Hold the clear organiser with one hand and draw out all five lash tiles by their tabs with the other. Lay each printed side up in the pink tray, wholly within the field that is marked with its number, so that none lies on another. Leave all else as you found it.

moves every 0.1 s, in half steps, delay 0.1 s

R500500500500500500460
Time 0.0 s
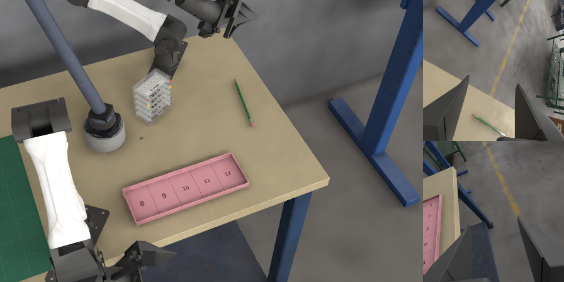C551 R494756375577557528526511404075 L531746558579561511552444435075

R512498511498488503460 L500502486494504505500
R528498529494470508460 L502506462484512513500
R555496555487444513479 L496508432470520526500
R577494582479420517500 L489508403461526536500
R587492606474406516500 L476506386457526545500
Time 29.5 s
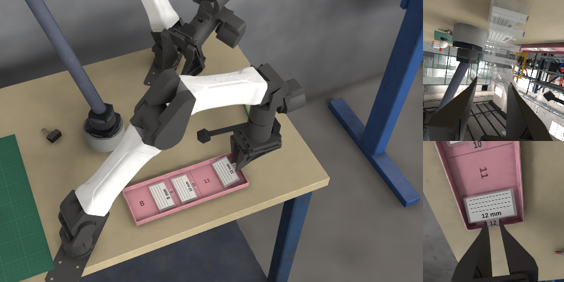C551 R524779455492600495458501591019 L481756500445534424579492440050

hold
R501516496
R501514496496502502500
hold
hold
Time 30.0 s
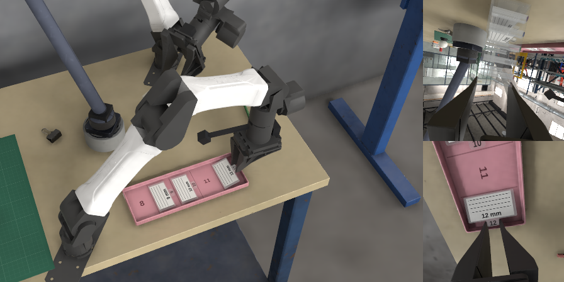C551 R523780455492600495458501591019 L481756500445534424579492440050

R503506499498502499500
R502502501
R504498498498504496500
R504496498
R504494498
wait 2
R508488503502500494500
R509482504503500492500
R508484506505500493500
R508488503
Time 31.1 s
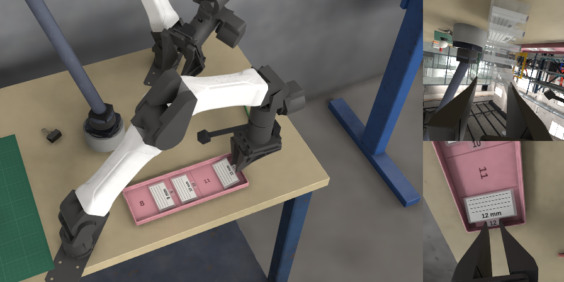C551 R524779455493600495459502591019 L481756500445534424579492440050

hold
R504488505
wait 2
R499488502501500498500
R494490501502500501500
R493490500
R493492503502500501500
R494492501
hold
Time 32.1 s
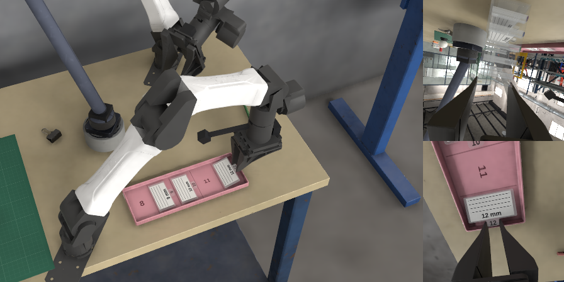C551 R523779455492600495459501591019 L481756500445534424579492440050

hold
R496494502503500499511
R498496503
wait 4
R501488503500500500500
R502480504
R505466511502502501500
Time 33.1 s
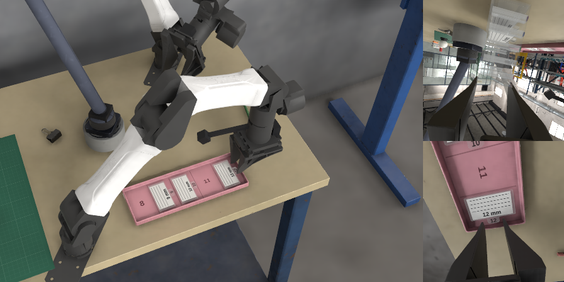C551 R523779455492600495459501591030 L481756500445534424579492440050

R502460521504506501500
R475464546509524501500
R440476573514544505500
R404484594516566511500
R381484603515582520500
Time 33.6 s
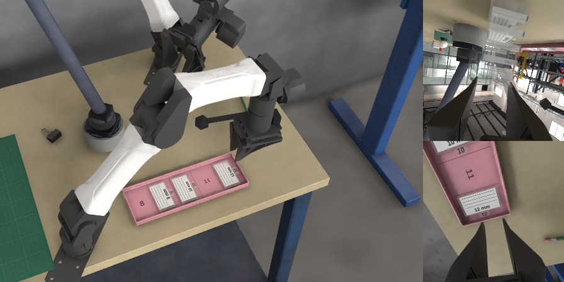C551 R518773463491600502475496597030 L481756500445534424579492440050

R375486601512594528500
R374492595507600536500
R385500586500594539500
R400504579498582538500
R424504562498556528500
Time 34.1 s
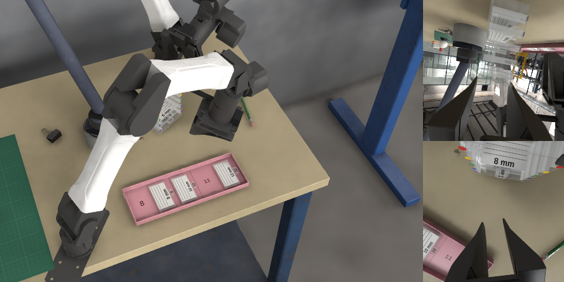C551 R494773483475595518542494591030 L481756500445534424579492440050

R446502543498534518500
R470498526
hold
R491492506
hold
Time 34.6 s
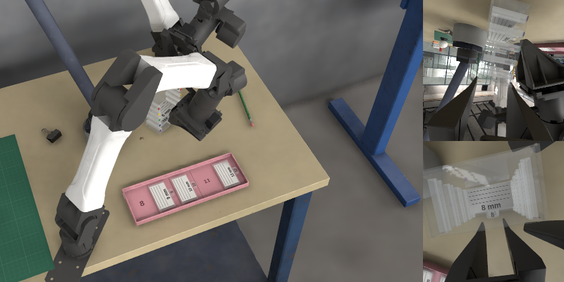C551 R486775490469593521560502580030 L481756500445534424579492440050

R494492505
R489494509
R484496513503500499500
R483496515500500500500
R485496514
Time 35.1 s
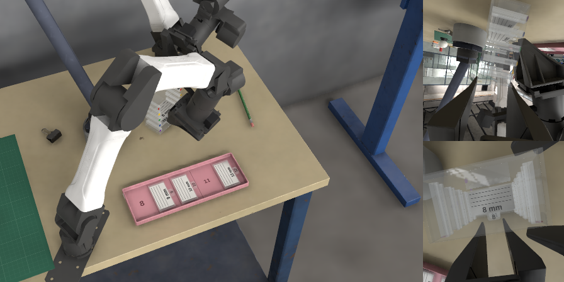C551 R484775491469593520560502580030 L481756500445534424579492440050

R490496510
hold
hold
R497496505503500499486
hold
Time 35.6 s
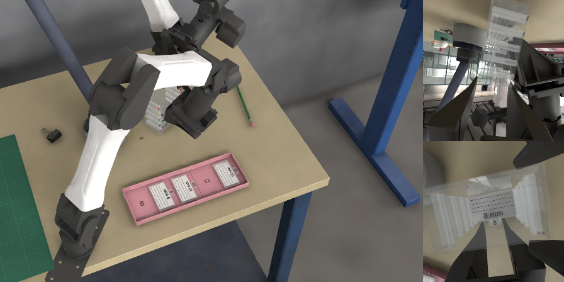C551 R483775492469593520560503580024 L481756501445534424579493440050

hold
R492496502
hold
R493496500500500500495
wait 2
R508498491
R524500480499500502500
R534500472
R545502466497500501500
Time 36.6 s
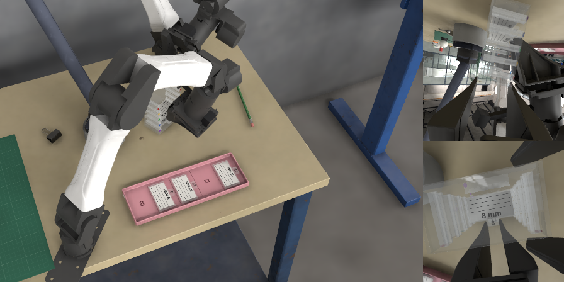C551 R485775491469593521560502580019 L481756501445534424579493440050

R552504460
R553502451498496499500
R533492428499480494500
R507482398500460490500
R473474370501436484500
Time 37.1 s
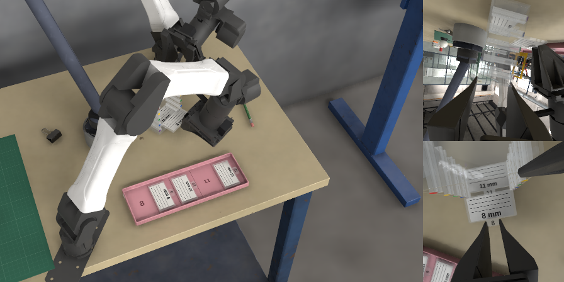C551 R494775480469593518555502583019 L481756501445534424579493440050

R446466349501418481500
R429468342501406481500
R427478345499400484500
R429500352496404488500
R436518366495414494500
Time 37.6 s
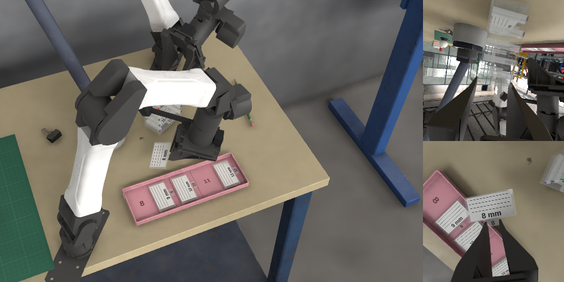C551 R483770450476597502495497600019 L481756501445534424579493440050

R454532398495436497500
R470534434497458498500
R488526465
hold
hold
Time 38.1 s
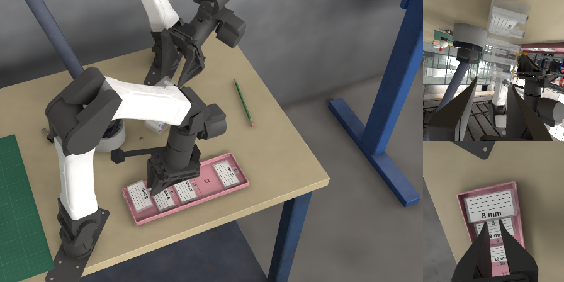C551 R475776434479597490459500591019 L481756501445534424579493440050

hold
R499510497499498502500
R497520498495498507500
R498528496494498508500
R499530494493500510500
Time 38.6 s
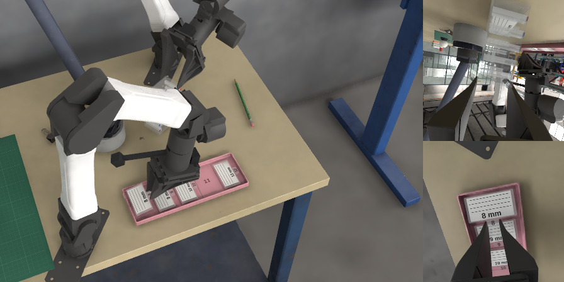C551 R474779434477597489458500591019 L481756501445534424579493440050

R498526496
R498520496497500505500
hold
hold
hold
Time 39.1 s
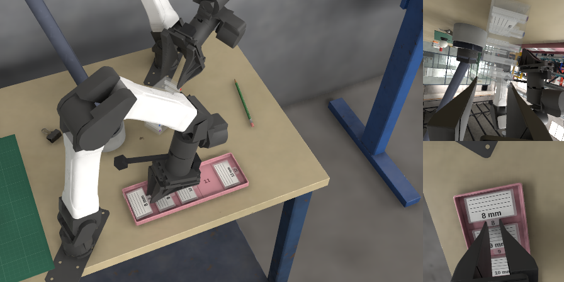C551 R474781434474596487458501591019 L481756501445534424579493440050

R501502498498500499500
R503496499499500494500
R504494501500502493500
R504494501500500493500
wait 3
R501498503499500497511
R499498502
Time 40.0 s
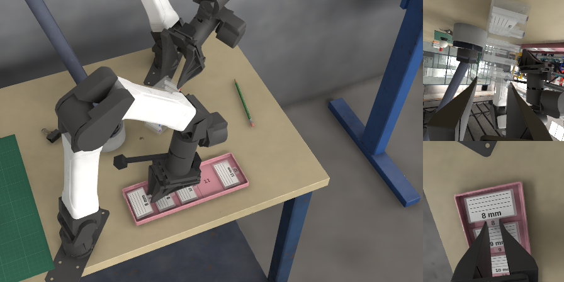C551 R475781434476596487459502591019 L481756501445534424579493440050

hold
hold
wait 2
R504482501
R506466502502500497500
R508450510502504497500
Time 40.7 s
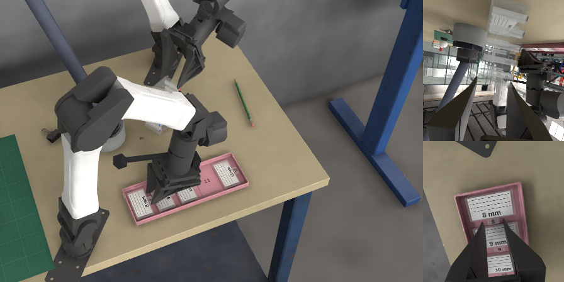C551 R474779434476596487459502591030 L481756501445534424579493440050

R508446527504512498500
R518458566504536498500
R527476606504562498500
R540500639504582501500
R546518655505592503500
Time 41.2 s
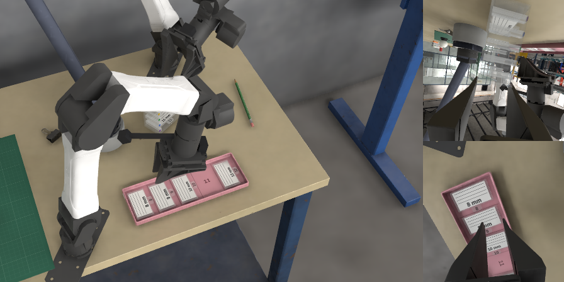C551 R479772448476597497488500599030 L481756501445534424579493440050

R545526667505594506500
R540526671504590508500
R532526665504580512500
R519528649503568514500
R497528610501548513500
